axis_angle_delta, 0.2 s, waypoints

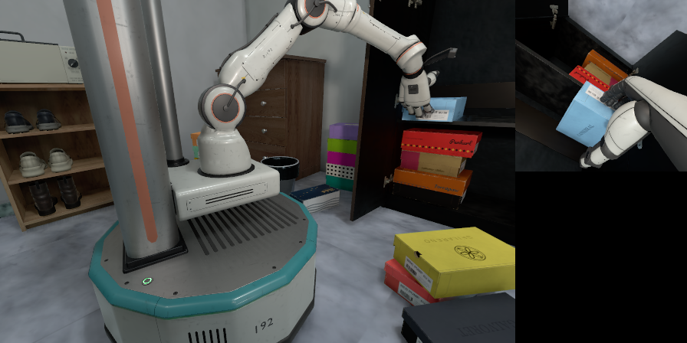R 963 -87 604, 98 18 -2, -2 -1 -100, 127, tips 21 -8 177, 30 141 178, 6 141 178, -18 142 172, -39 140 150. Base. Camera -168 -627 614, 45 84 -31, 88 -48 -4

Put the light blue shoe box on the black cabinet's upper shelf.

position: 1.6 0.7 0.0; rotation: 0.16 -0.97 -0.20 0.3; gripper: 12.8; thumb: 0.0 0.0 0.0; index: 0.0 0.0 0.0; middle: -0.1 0.0 -0.1; ring: 0.0 0.0 0.0; little: 0.0 0.2 -0.1
base: 0.0 0.0 0.0
